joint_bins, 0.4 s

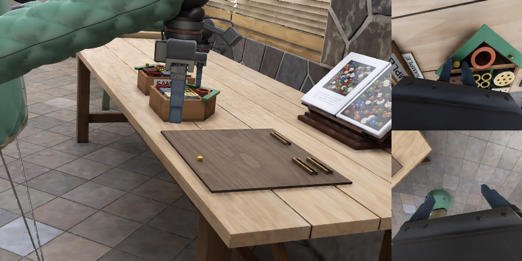R joints 102 77 -79 108 -80 110 -147, 639 -539 1077, 0 0 -100, 0 -100 0, 110. L joints 116 76 -118 106 95 -86 27, 685 559 889, 0 0 -100, -1 -100 0, 23. Torso joints 524. Camera 662 -1408 1310, 2 95 -30, 100 1 9

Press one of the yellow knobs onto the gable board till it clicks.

128 128 128 128 128 128 128 255 128 128 128 128 128 128 128 0 128
